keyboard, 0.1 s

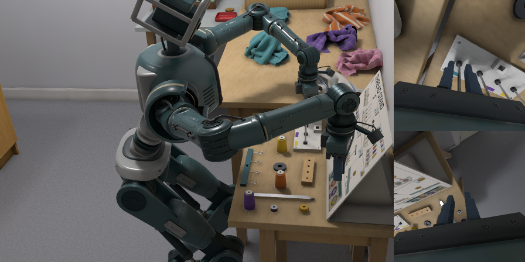R 282 817 1100, 1 100 0, -41 1 -91, 22. L 311 973 1696, 1 100 0, 5 0 -100, 22. Base. Camera 1021, -5 52 86, 100 9 0

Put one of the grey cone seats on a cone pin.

L> r7 z33
